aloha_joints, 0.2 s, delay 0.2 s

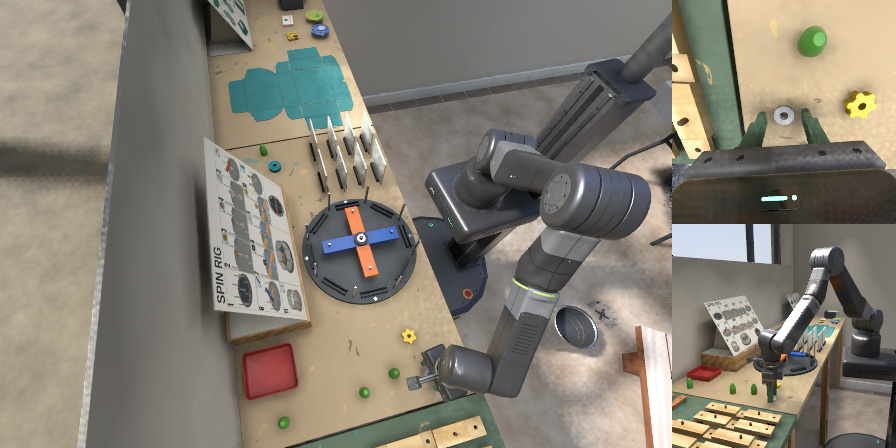R joints -57 58 75 0 48 54, 428 441 20, 0 0 -100, 5 -100 0, 50. Torso joints 522. Base. Camera 692 405 917, -17 -45 -88, -95 31 2
[-0.990, 1.007, 1.302, -0.003, 0.834, 0.940, 0.45, 0.522, 0.000, 0.000, 0.000]

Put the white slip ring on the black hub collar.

[-0.989, 1.020, 1.301, -0.002, 0.823, 0.939, 0.15, 0.522, 0.000, 0.000, 0.000]
